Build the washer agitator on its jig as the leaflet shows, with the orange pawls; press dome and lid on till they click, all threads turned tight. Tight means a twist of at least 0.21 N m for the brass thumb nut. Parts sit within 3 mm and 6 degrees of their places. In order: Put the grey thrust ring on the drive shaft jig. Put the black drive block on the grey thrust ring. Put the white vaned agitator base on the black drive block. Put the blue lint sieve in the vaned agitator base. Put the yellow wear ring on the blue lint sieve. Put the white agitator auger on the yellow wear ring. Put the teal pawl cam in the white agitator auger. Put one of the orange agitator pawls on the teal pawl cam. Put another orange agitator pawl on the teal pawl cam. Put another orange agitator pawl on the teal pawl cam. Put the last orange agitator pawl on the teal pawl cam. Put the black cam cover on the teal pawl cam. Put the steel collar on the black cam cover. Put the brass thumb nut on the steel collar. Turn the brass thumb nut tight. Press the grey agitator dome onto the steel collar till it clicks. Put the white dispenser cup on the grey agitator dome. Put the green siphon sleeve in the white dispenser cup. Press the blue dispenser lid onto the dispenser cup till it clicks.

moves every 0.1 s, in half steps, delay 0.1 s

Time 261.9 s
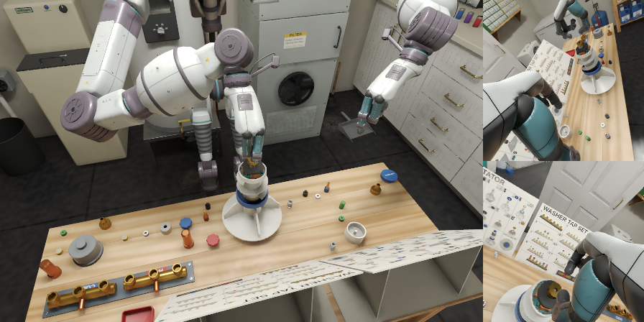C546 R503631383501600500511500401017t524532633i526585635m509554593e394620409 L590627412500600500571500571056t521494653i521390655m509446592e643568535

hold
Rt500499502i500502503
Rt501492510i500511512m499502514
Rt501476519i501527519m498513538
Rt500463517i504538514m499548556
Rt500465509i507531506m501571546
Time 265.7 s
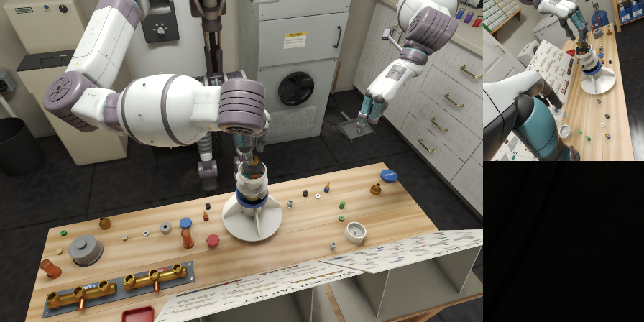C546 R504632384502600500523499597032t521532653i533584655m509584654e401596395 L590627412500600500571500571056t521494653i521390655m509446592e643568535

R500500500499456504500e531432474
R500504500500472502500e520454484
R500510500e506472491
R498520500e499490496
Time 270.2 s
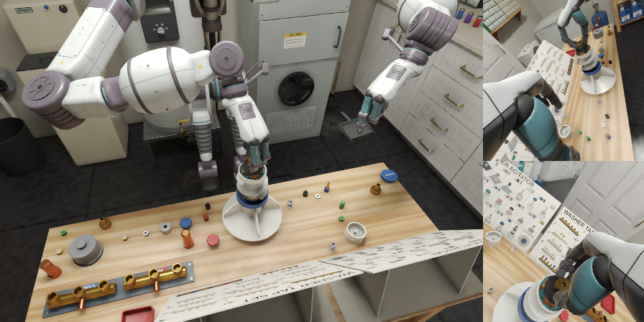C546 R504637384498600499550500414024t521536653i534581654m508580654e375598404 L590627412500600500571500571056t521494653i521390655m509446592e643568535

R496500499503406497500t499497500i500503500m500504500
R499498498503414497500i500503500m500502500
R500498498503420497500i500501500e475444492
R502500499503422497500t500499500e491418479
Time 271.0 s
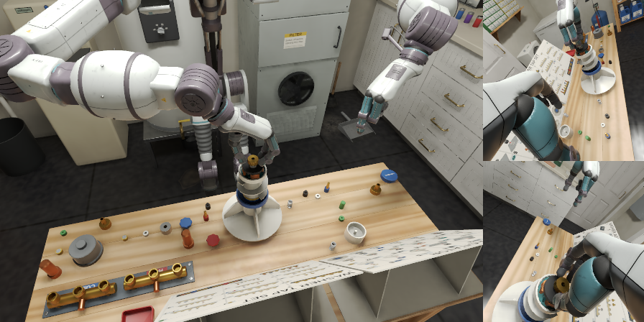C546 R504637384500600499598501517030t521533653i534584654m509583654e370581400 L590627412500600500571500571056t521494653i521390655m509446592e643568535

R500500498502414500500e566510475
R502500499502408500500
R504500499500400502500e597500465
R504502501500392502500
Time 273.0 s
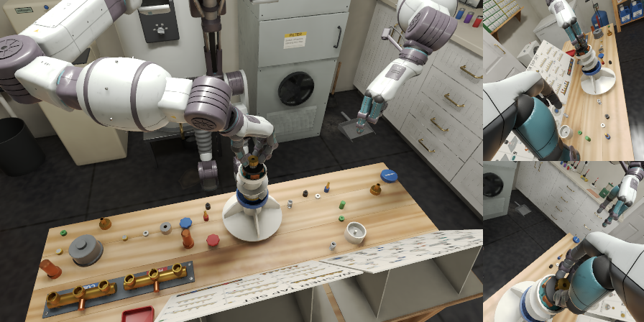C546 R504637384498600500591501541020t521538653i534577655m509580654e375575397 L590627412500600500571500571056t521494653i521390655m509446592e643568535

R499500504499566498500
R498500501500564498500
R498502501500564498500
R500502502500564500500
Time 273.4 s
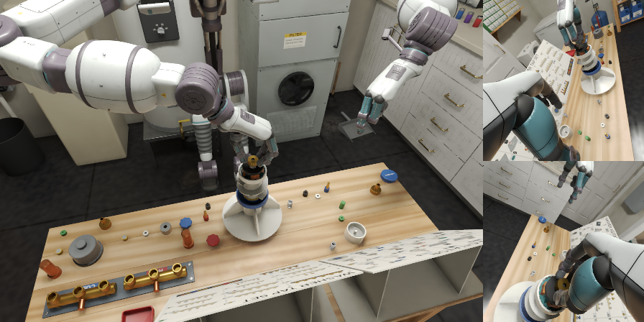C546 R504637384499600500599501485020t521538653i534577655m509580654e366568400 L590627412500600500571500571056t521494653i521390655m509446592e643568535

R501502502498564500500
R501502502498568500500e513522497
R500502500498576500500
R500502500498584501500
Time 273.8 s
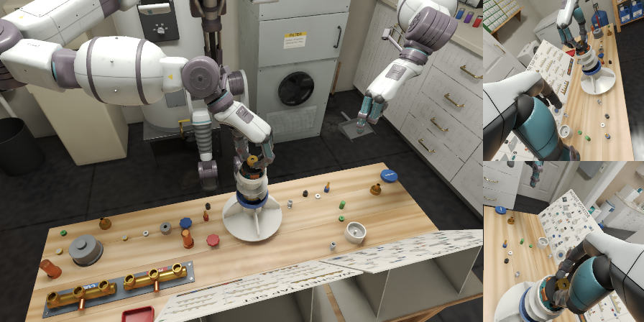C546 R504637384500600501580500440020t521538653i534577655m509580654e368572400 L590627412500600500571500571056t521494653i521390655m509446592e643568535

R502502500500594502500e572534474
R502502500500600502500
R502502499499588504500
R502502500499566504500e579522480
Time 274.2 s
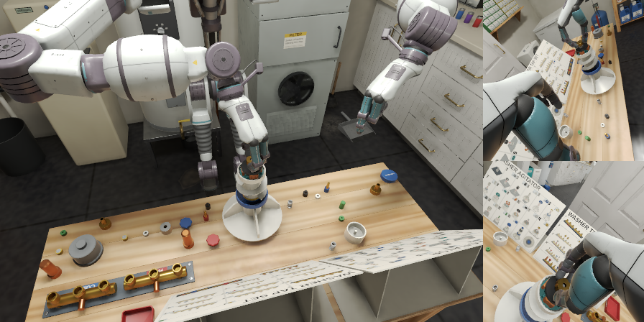C546 R504637384502600501524501403020t522538653i534577655m509580654e384580395 L590627412500600500571500571056t521494653i521390655m509446592e643568535

R502502500497538503500
hold
R498502501499502504500
hold
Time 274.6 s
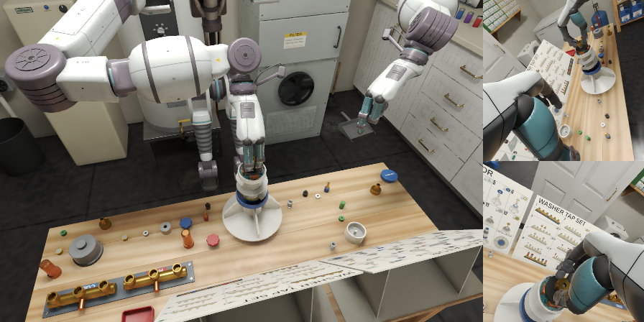C546 R504637384501600500501500400020t522538653i534577655m509580654e390581393 L590627412500600500571500571056t521494653i521390655m509446592e643568535

hold
Rt501512497i499494498m500493498
R502504500500494502500t500505499i499498499m500497499
R500504502500476502500t500499500i500501500m500501500
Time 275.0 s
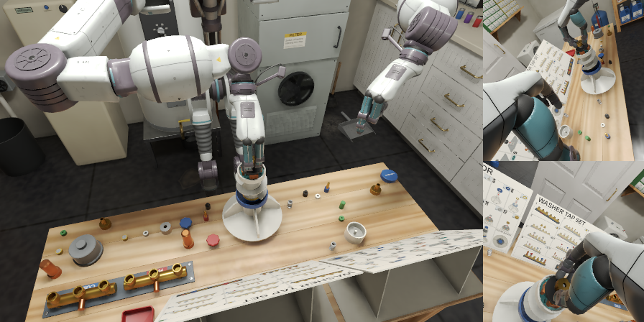C546 R504637384499600500501500400020t522538653i534577654m509580654e390581393 L590627412500600500571500571056t521494653i521390655m509446592e643568535

R498504501500456500500
R496504499502430499500i500501500m500502500e424474519
R496500499500408498500t500499500
R496496499500402498500t500497500i500502500m500503500e411462530
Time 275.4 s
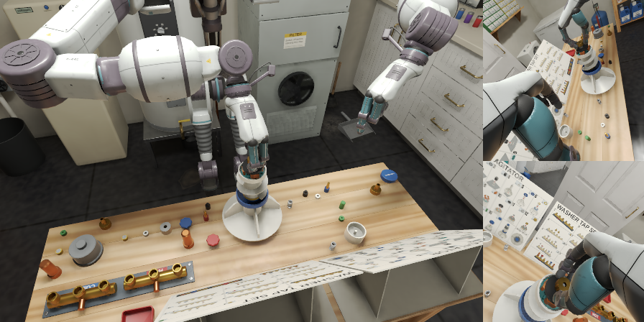C546 R504638384498600500532501405023t522536653i534579655m509581654e382578395 L590627412500600500571500571056t521494653i521390655m509446592e643568535

R496496499501406496500t499495500i500505500m500504500
R499496498501416496500e450462519
R500502500503426497500i499504500m500501500
R501498496503434497500i499501500e488452499
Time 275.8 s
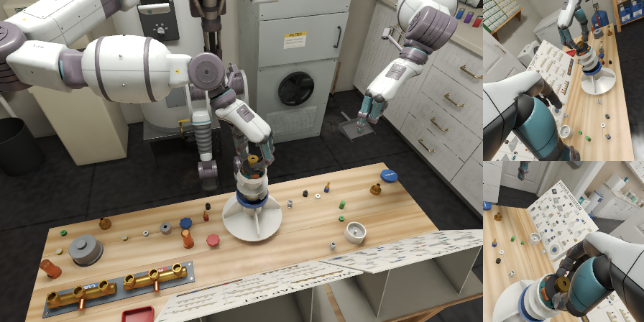C546 R504638385498600498588501452033t521531653i534584655m509585654e367569400 L590627412500600500571500571056t521494653i521390655m509446592e643568535

R499498496503436497500i500499500
R499496496500438498500t500501500
R500498498500438498500
R500498498502438499500e523498491
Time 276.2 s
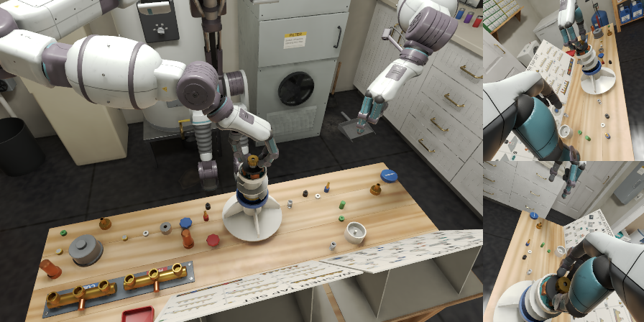C546 R504638384499600498600501497032t521531653i534584655m509585654e368563398 L590627412500600500571500571056t521494653i521390655m509446592e643568535

R500500498502434499500
R503496497500428498500e541518483
R502502499502424500500
R503500497501412502500e574524473
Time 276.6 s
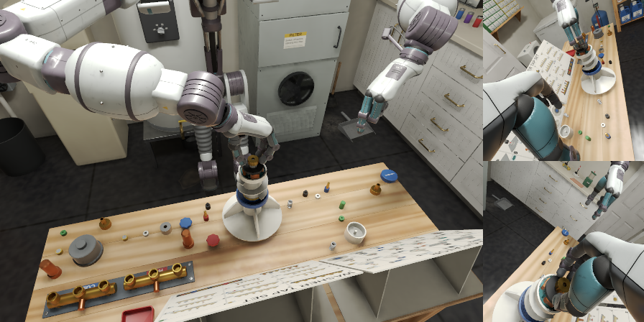C546 R504638384501600498589500546032t521532653i534584655m509585654e376567395 L590627412500600500571500571056t521494653i521390655m509446592e643568535

R503498497500400502500
R504500499500394500500e605508472
R504502501501394502500
R502498500499394504500e613490476
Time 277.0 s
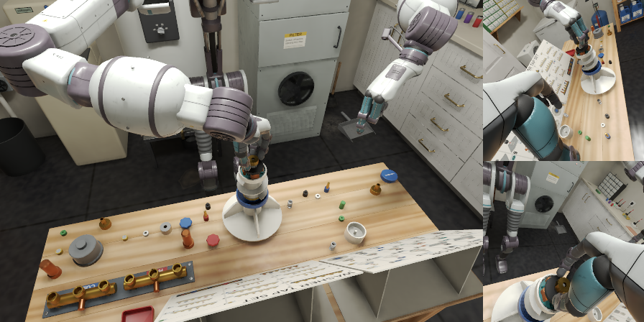C546 R504638384503600499536500593032t521532653i534584655m509585654e396570390 L590627412500600500571500571056t521494653i521390655m509446592e643568535

R502500500499396504500t500502500i500498500m500499500
R502500500499414504500t500505500i500494500m500496500e585484487
R502498500499438504500t500505500
R500498500499468504500t500505500i500494500m500496500
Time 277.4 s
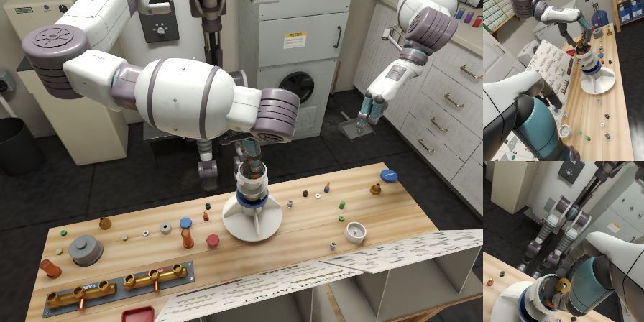C546 R504638384502600501470500595026t521535653i534580655m509582654e412568387 L590627412500600500571500571056t521494653i521390655m509446592e643568535

R500502500500494502500t500500499i500494500m500496500
R500500500500522502500t500503499i499498499m500499500
R498500500500548500500t501510498i499496499m500497499e462504503
R498500500500576500500t502517496i499495498m500496498
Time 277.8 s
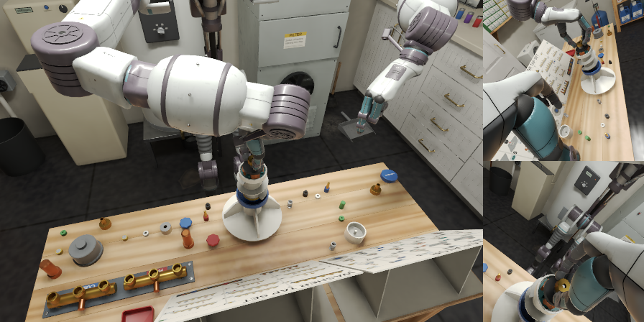C546 R504638384501600500473500596022t521535653i534576655m509580654e410568387 L590627412500600500571500571056t521494653i521390655m509446592e643568535

R498498500500598500500t502518495i499493498m500494497e408508513
R498500501500608498500i498491497m500492497
R496498501500608498500e387500526
R498498501501606496500
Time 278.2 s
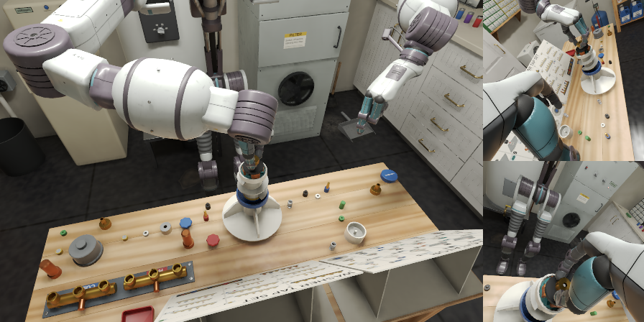C546 R504638384499600499542501591019t521539653i534577655m509580654e390569391 L590627412500600500571500571056t521494653i521390655m509446592e643568535

R500498500501602496500t503516496e400482530
R500498502501590496500
R498498501499578496500
R500498500499572496500e448468518
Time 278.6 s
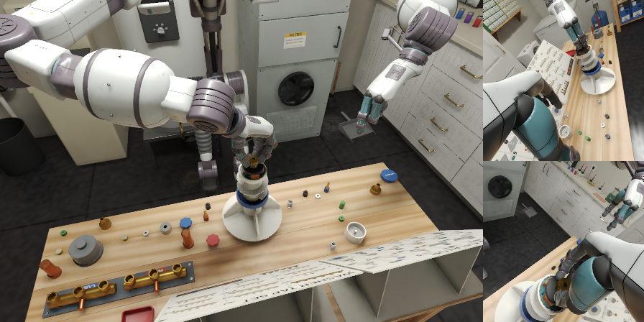C546 R504638384499600499591502542019t521538653i534576655m509580654e374565396 L590627412500600500571500571056t521494653i521390655m509446592e643568535

R500498502499568498500
R500500502500562498500e470486513
R500500502499560498500
R500500502498562500500
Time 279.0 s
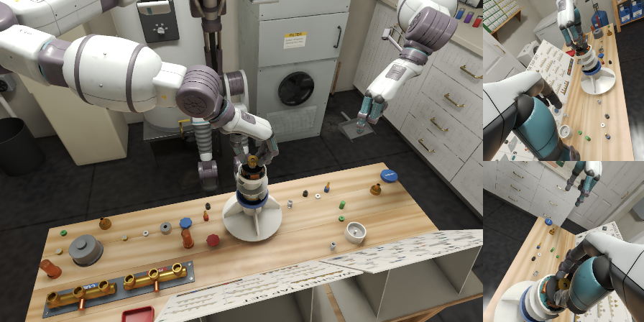C546 R504638384499600500600501500019t521538653i534576655m509580654e369560398 L590627412500600500571500571056t521494653i521390655m509446592e643568535

R500500502498562500500
R500500500498564500500
R500500500498566500500
R502500500498576500500
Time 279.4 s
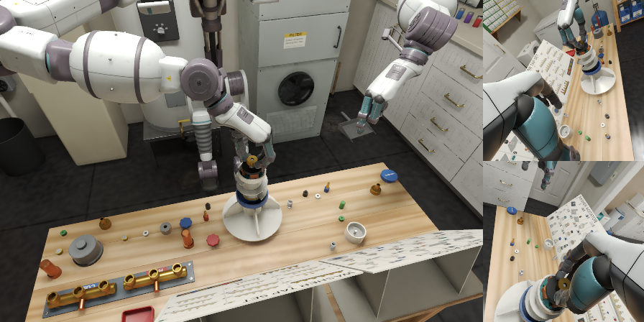C546 R504638384499600500590501456019t521538653i534576655m509580654e367563399 L590627412500600500571500571056t521494653i521390655m509446592e643568535

R502500500500584502500e548534481
R502502500500592502500
R502502500498602501500t504516495m499492497e596532469
R502502500497598503500
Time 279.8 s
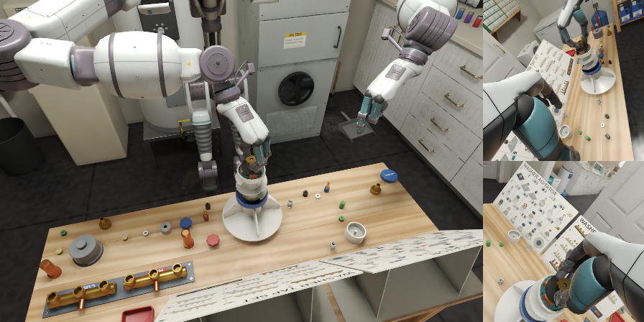C546 R504638384500600501548501413019t521538653i534576655m509580654e376571396 L590627412500600500571500571056t521494653i521390655m509446592e643568535

R504502499497578503500
R502500500499552504500e567516485
R500500502499524504500
hold
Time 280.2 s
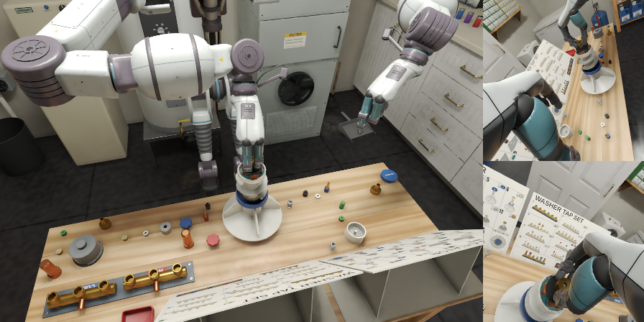C546 R504638384501600501493501400019t522538653i534577655m508579654e392576391 L590627412500600500571500571056t521494653i521390655m509446592e643568535

hold
R500500500500500502500
hold
Rt502509498i499495499m500496499
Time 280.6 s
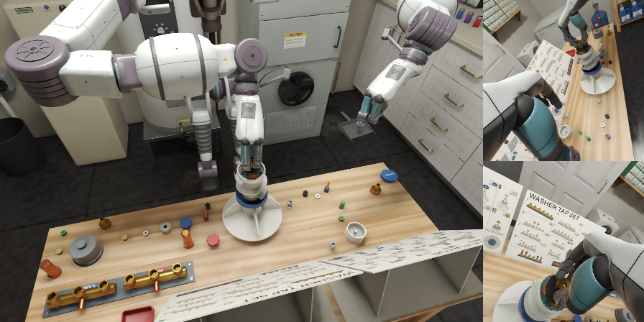C546 R504638384499600500490500400019t522538653i534577655m508579654e394576391 L590627412500600500571500571056t521494653i521390655m509446592e643568535

R500500500500498500500t500501500i500499500m500499500
R498500500500488500500t500499500i500501500m500501500
R498500500500470500500
R498500500500444500500t500500499i500501500m500501500
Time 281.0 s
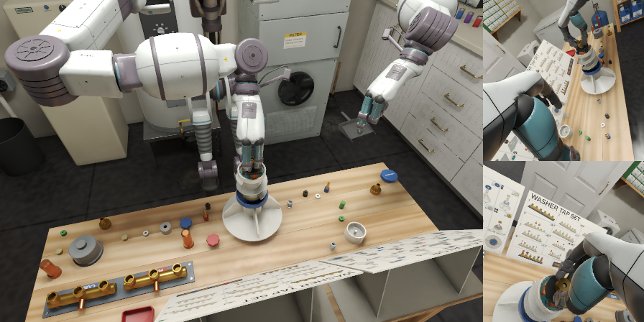C546 R504638384499600500497500400022t522536653i534578655m508580654e391575391 L590627412500600500571500571056t521494653i521390655m509446592e643568535

R498500500500416498500t500499500i500501500m500502500e410468522
R496500499500400498500t499496500i500504500m500505500
R496498499501402496500m500505500e408464532
R496496499501408496500m500502500
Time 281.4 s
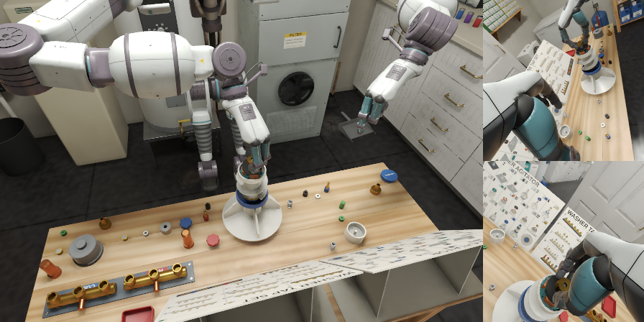C546 R504638384497600499555501416028t522534653i534581655m508584654e374568396 L590627412500600500571500571056t521494653i521390655m509446592e643568535

R499496498501418496500t500499500m500499500
R500500498501428496500m500497500e471466511
R501500496503434497500e487450503
R501496496503438497500m500499500
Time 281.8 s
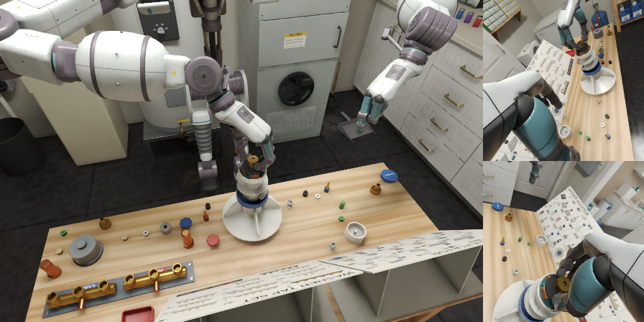C546 R504638384498600498592501460031t521532653i534583655m508584654e368560398 L590627412500600500571500571056t521494653i521390655m509446592e643568535

R501496496502440499500i500501500
R499500498500442498500m500501500
R500500498500440498500e519496490
R500500498502438499500m501501500
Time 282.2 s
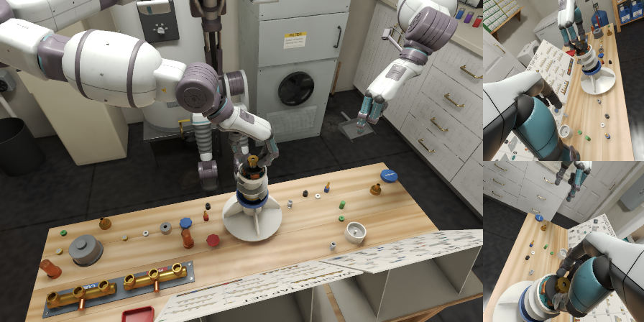C546 R504638384500600498600500504031t521532653i534584655m508583654e370557397 L590627412500600500571500571056t521494653i521390655m509446592e643568535

R503498497502434500500e534524486
R502500499502432500500
R502498499500420500500e560532479
R502502499500406500500
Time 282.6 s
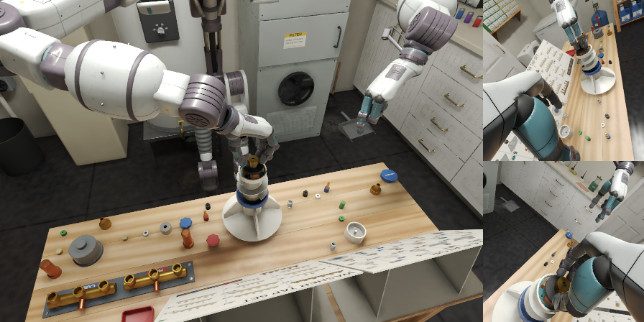C546 R504638384501600498590500544031t521532653i534584655m509584654e375561395 L590627412500600500571500571056t521494653i521390655m509446592e643568535

R504500499501396502500e600518468
R504502499501392502500
R504500499500390502500e617498474
R504498501499390504500i500498500
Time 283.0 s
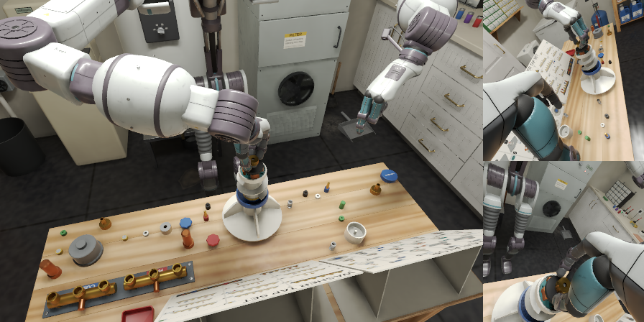C546 R504638383503600500527499596031t521532653i534584655m509584654e399567388 L590627412500600500571499571056t521494653i521390655m509446592e643568535

R504496501499404504500t500504500i500495500m500497500e600482487
R501502502499426504500t500505500i500494500m500495500
R500500500497454503500i500493499
Rt500499500i500493499m500495500
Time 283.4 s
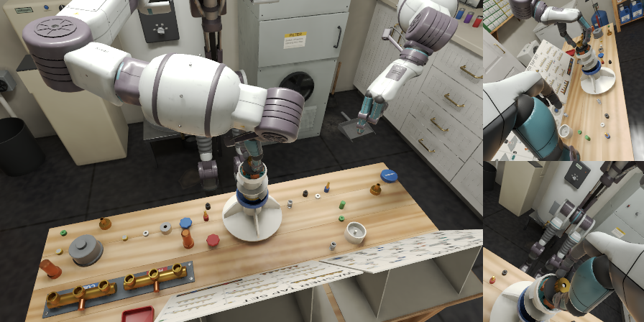C546 R504638384502600501465500594024t522535653i534579655m509581654e413564387 L590627412500600500571500571056t521494653i521390655m509446592e643568535

R498500500499512504500t500501500i500498500m499500500
R498500500500538502500t500508498i499497499m499498499e475502502
R498500500500566500500t501516496i499496498m499496498
R498500500500590500500t502518495i499493498m500493497e418506509
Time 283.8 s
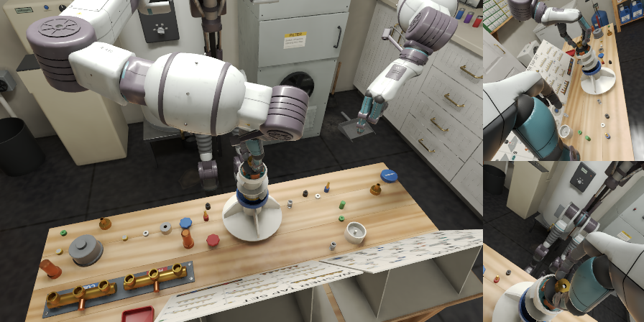C546 R504638384500600500480500598021t521536653i534576655m509580654e408565387 L590627412500600500571500571056t521494653i521390655m509446592e643568535

R498500500502604499500t502515496i499494498m500492497
R498498500500608498500i499493498m500491497e388500523
R498498500500608498500
R498498500501604496500i499494498e396482531
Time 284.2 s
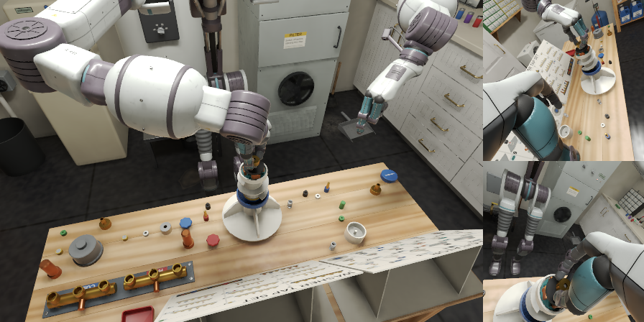C546 R504638383499600499552502585019t522538653i534575654m509580654e388565391 L590627412500600500571500571056t521494653i521390655m509446592e643568535

R500498502501594496500t501515496
R498498501499580496500
R500498502499570496500e446464520
R500498500501566496500
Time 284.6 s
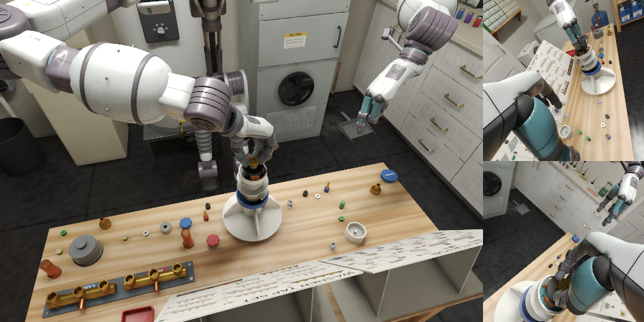C546 R504638384499600499593501536019t522538653i534575654m509580654e374558396 L590627412500600500571500571056t521494653i521390655m509446592e643568535

R500500500500562498500
R500500502499558498500
R499500504498556500500e484490508
R499500504500556500500
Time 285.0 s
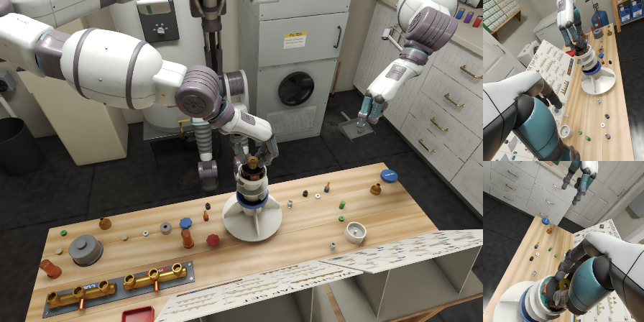C546 R504638384499600499600500492019t522538653i534575654m509580654e370552398 L590627412500600500571500571056t521494653i521390655m509446592e643568535

R500500502500558500500
R500500500498560500500
R500500500498562500500
R502500500498572500500
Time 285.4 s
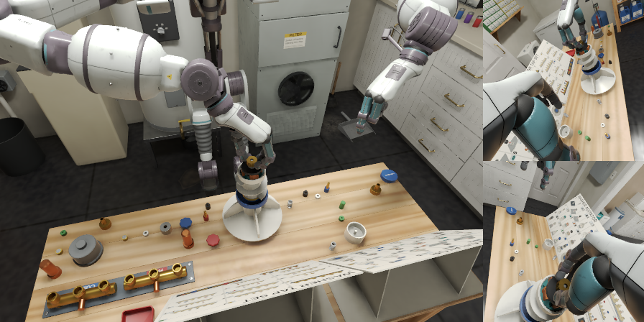C546 R504638384499600500590501455019t522538653i534575654m509580654e369556398 L590627412500600500571500571056t521494653i521390655m509446592e643568535

R502502500498584501500e546532480
R502502500498592501500
R504502501500600502500e594530467
R504502499499598504500
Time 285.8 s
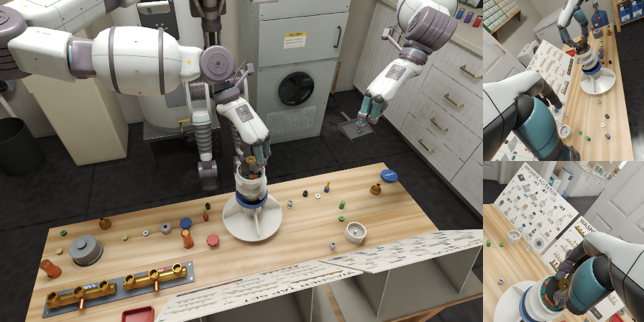C546 R504638384501600501541500409019t522538653i534574654m509580654e381565393 L590627412500600500571500571056t521494653i521390655m509446592e643568535

R502502499497580503500
R502500500497554503500e567516485
R500500502499526504500
R498500501499508504500
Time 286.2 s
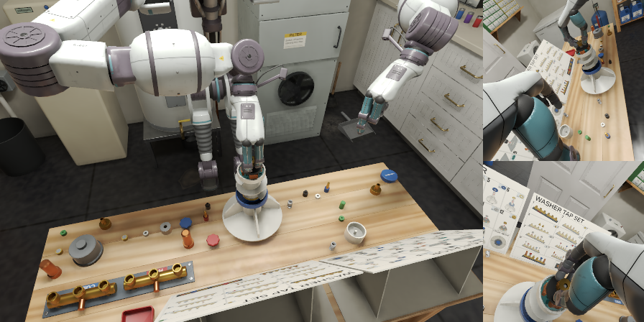C546 R505638384501600500493500400019t522538653i534574654m509580654e393569390 L590627412500600500571500571056t521494653i521390655m509446592e643568535

Rt501513496i499496499
Rt501510497i499498499m500493497
hold
Rt500506499i499498500m500496499
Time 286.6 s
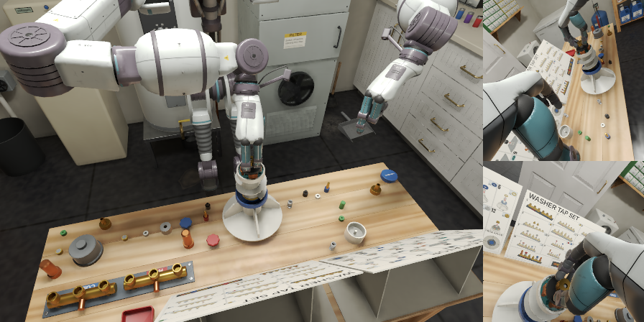C546 R504638384499600500490500401019t522538653i534575654m509580654e395569390 L590627412500600500571500571056t521494653i521390655m509446592e643568535

R500500500500498500500t500501500i500499500m500499500
R500500500500490500500t500499500i500499500m499500500
R500502502500472500500i500500499m500501500
R498502501500448500500i500501500e443482513
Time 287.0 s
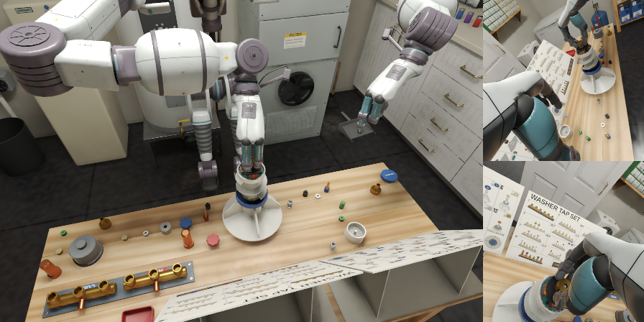C546 R504638384499600500493500400021t522536653i534575654m509581655e394569390 L590627412500600500571500571056t521494653i521390655m509446592e643568535

R498500500500418498500t500499500i500502500m500502500
R498498500500402498500t499496500i500505500m500504500e398466529
R496498499501400496500
R498496500501406496500i500503500m500502500
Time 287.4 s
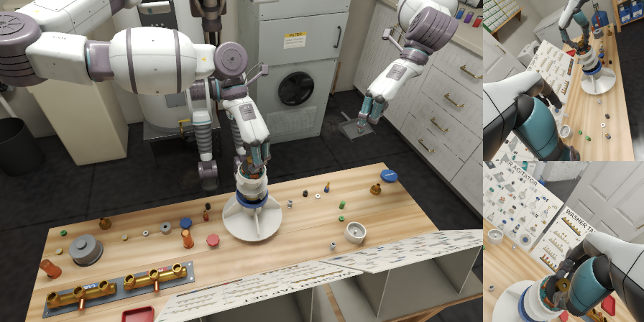C546 R504638384498600499553500415028t522534653i534580654m509584655e376562395 L590627412500600500571500571056t521494653i521390655m509446592e643568535

R499498498503418497500e450464521
R500498498503430497500t500501500m500499500
R501498496503436497500i500499500e489448504
R499500498503440497500
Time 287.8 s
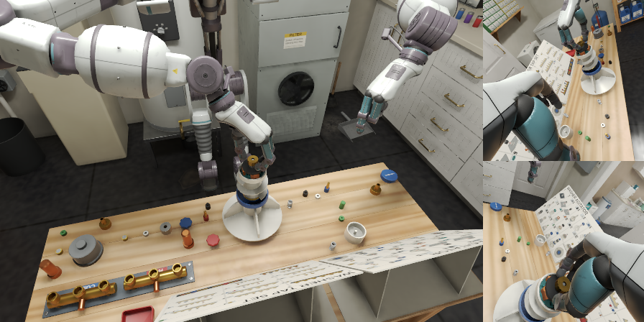C546 R504638384498600499591501458030t521532653i534582654m509585655e369553398 L590627412500600500571500571056t521494653i521390655m509446592e643568535

R501496496500444498500e507464498
R501496496500446498500i500499500
R500498498502448499500e507522496
R500500498502446499500e507558496
